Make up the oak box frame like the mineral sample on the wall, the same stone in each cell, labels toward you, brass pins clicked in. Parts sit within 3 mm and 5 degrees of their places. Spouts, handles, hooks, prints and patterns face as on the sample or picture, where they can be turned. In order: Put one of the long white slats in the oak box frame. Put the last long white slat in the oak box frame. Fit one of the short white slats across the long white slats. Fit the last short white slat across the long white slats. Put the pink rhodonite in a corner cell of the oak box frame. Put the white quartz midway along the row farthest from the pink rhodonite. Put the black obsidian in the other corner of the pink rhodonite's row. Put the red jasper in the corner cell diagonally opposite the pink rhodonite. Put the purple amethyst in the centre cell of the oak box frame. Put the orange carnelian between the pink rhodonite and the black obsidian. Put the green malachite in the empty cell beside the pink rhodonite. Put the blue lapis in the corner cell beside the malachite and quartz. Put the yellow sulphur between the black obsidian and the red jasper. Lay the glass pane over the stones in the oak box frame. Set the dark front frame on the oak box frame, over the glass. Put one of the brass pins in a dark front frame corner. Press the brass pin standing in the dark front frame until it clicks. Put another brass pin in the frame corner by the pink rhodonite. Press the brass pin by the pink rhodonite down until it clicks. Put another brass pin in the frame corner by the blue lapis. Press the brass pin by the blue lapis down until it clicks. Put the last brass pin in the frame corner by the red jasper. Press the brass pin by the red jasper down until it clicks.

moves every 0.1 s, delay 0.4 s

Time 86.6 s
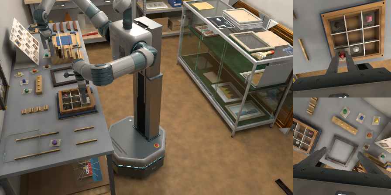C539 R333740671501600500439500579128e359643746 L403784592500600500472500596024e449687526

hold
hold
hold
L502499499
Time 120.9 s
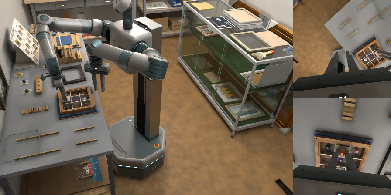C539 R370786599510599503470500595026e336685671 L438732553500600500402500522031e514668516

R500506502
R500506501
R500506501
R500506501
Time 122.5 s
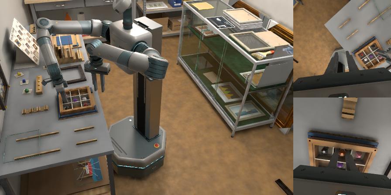C539 R370796599510599503470500595026e336690669 L438732553499600500402500522031e514668516

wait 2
R501499502500500500510
R501499502500500501507
hold
R500499501
R500498501
R499489501
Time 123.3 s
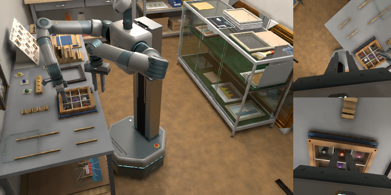C539 R370796599510599503470500595033e336691669 L438732553500600500402500522031e514668516

R497477501
R492466503500498500500
R486462507500494500506
R471471514499486501500e494489524
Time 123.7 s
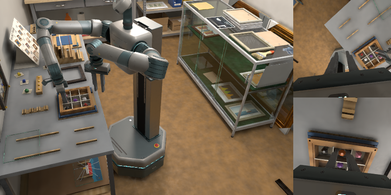C539 R370795599510599503470500595033e336690668 L438732553499600500402500522031e514668516

R456485521499479501500e491498528
R446496526499474502500
R442500527499472502500
R442501527499471502500
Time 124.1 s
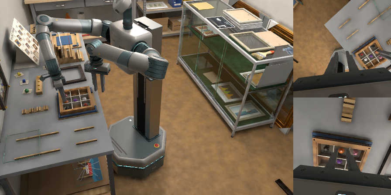C539 R368786600509600504468500595037e336685672 L438732553499600500402500522031e514668516

R442500527499471502500
R443500527499471502500e493509529
R443500527498471502500e494509527
R443500527498471502500e495509526
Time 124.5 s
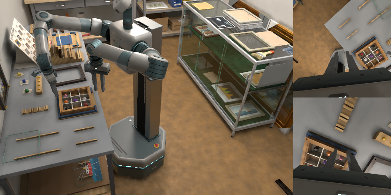C539 R350782607507600504442500581039e332685684 L438732553499600500402500522031e514668516

R443500527498471502500e495512524
R443500526498471502500e496512520
R443500526498471502500e497511519
R444500526498472501500e498511517
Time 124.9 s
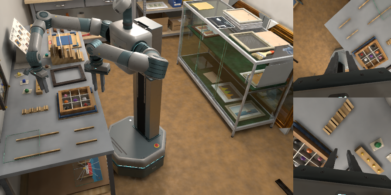C539 R330782617504600504417500556039e329689695 L438732553499600500402500522031e514668516

R446500525498473501500
R457502520498478501500
R470505514499484501500
R484504508499491501500
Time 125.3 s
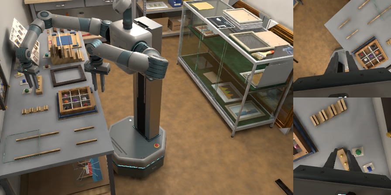C539 R309783626501600502403500523039e328693704 L438732553499600500402500522031e514668516

R493501503500496501500
hold
R501499500
hold
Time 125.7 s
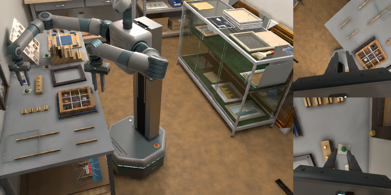C539 R293784633501600500400501495039e327697709 L438732553500600500402500522031e514668516

hold
R501499501
hold
R502499500
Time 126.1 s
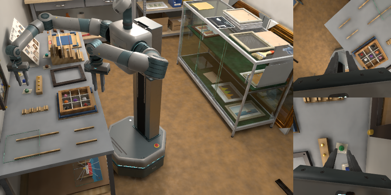C539 R291784634500600500400500492039e327698709 L438732553500600500402500522031e514668516

hold
hold
R501499501
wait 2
R502508501
R502518502
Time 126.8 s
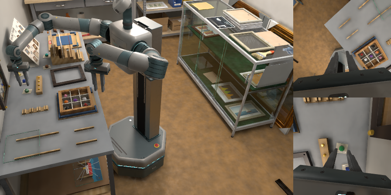C539 R291785634500600500400500492039e327698709 L438732553500600500402500522031e514668516

R502527502
R501529502e499513494
R501526501
R501520501
R501512500
hold
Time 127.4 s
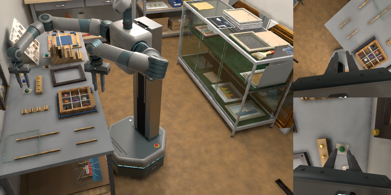C539 R291790634500600500400500492039e327700709 L438732553500600500402500522031e514668516

hold
hold
R501498501500500500462
hold
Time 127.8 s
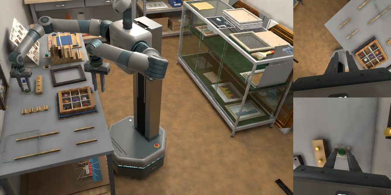C539 R291798634500600500400500492039e326704707 L438732553500600500402500522031e514668516

hold
R501499501
hold
hold
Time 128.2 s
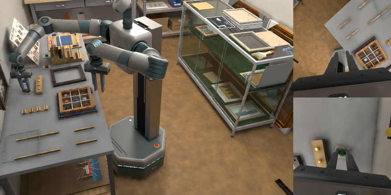C539 R291798634500600500400500492026e326704707 L438732553500600500402500522031e514668516

R501485501
R502469500
R507452499499503500500
R516448498500506500500e504472507
R535460495500514500500e504473506
R552479493500522500500
R564493490500528499500
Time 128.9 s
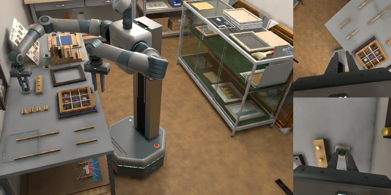C539 R291794634500600500400500492026e326702708 L437732553500600500402500522031e514668516

R567498490500529499500
R568499489500529499500e502488491
R568500489500529499500e502488486
R569500489500530499500e502488482
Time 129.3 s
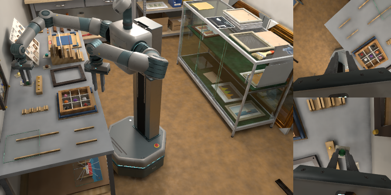C539 R301780632499600500400499507026e328693712 L438732553500600500402500522031e514668516

R569500489500530498500e502491479
R569500490500530498500e503490475
R568500490500530499500e504490470
R568499489500530499500e506489464
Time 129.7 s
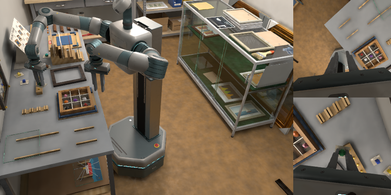C539 R325780628499600500409499542026e329688710 L438732553500600500402500522031e514668516

R568500489500529499500e507490461
R568500490499529499500e509491458
R564502491499528499500e510493458
R547510493500521499500
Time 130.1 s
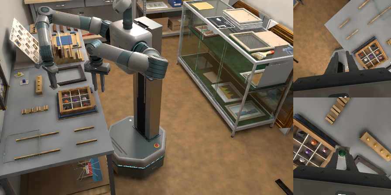C539 R349780625499600500430499572026e330684702 L438732553500600500402500522031e514668516

R528517496500512499500
R512515499500505499500
R504508501
hold
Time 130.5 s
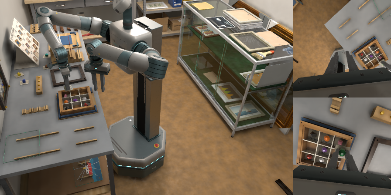C539 R373780621499600500460500592026e333680688 L438732553500600500402500522031e514668516

hold
hold
hold
R501502501500501500500
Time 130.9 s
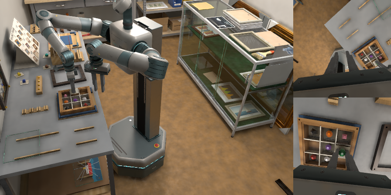C539 R380785619500600500470500595026e334682681 L438732553500600500402500522031e514668516

R501504501
R501506501
R501506501
R501506502
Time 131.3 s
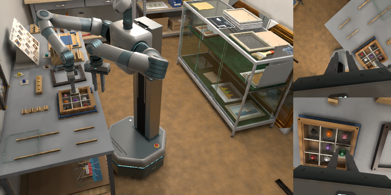C539 R380785619500600500470500595026e334682681 L438732553499600500402500522031e514668516

R501506502
R500506502
R500506501
R500506501
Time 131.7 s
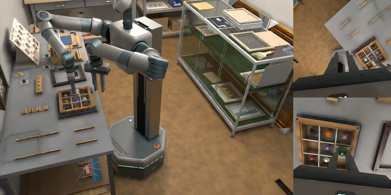C539 R380788619500600500471500596026e334683680 L438732553500600500402500522031e514668516

R500506501
R501506501
R501506501
R501506501
